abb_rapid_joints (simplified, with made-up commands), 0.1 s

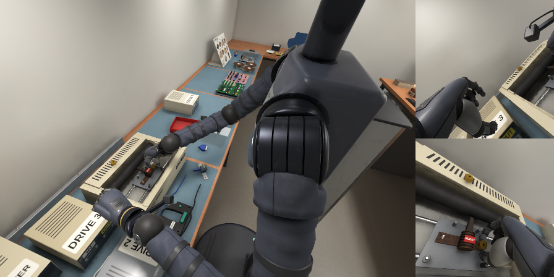R joints 32 11 -67 81 -2 -78 81, 522 -27 59, 0 0 -100, 96 -28 0, 9, tips 7 31 124, 23 65 125, 7 45 70, -9 41 62, -21 40 56. L joints -19 31 -4 116 17 -21 6, 487 262 181, 57 -6 -82, -78 26 -56, 40, tips 15 -9 124, 15 -84 126, 6 -44 74, -10 -40 66, -22 -39 60. Torso joints 864. Base. Camera 130 491 764, 21 -74 -63, -93 -35 10
T_ROB_R: MoveAbsJ [32.3,11.4,-66.6,81.3,-2.5,-78.1,80.7], v10, fine, tool0;
T_ROB_R: g_MoveTo 8.7;
T_ROB_R: Set_thumb [6.9,31.3,124.4];
T_ROB_R: Set_index [23.2,65.3,125.4];
T_ROB_R: Set_middle [7.0,44.7,69.7];
T_ROB_R: Set_ring [-9.5,40.7,62.4];
T_ROB_R: Set_little [-21.0,39.6,56.4];
T_ROB_L: MoveAbsJ [-18.8,31.3,-4.4,116.1,16.5,-20.8,5.7], v10, fine, tool0;
T_ROB_L: g_MoveTo 39.5;
T_ROB_L: Set_thumb [15.2,-9.4,124.5];
T_ROB_L: Set_index [15.0,-84.2,125.7];
T_ROB_L: Set_middle [6.5,-43.6,73.7];
T_ROB_L: Set_ring [-9.9,-40.0,66.1];
T_ROB_L: Set_little [-21.6,-39.2,59.6];
Set_torso [863.9];
Set_base [0.0,0.0,0.0];

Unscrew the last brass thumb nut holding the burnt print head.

T_ROB_R: g_MoveTo 11.8;
T_ROB_R: Set_thumb [16.1,29.8,124.4];
T_ROB_R: Set_index [15.0,66.3,125.4];
T_ROB_R: Set_middle [6.9,44.7,69.4];
T_ROB_R: Set_ring [-9.6,40.8,62.0];
T_ROB_R: Set_little [-20.7,39.5,56.4];
T_ROB_L: g_MoveTo 39.3;
T_ROB_L: Set_thumb [15.2,-8.8,124.5];
T_ROB_L: Set_index [15.0,-84.9,125.6];
T_ROB_L: Set_middle [6.5,-43.6,73.8];
T_ROB_L: Set_ring [-9.9,-40.1,65.9];
T_ROB_L: Set_little [-21.4,-39.2,59.6];
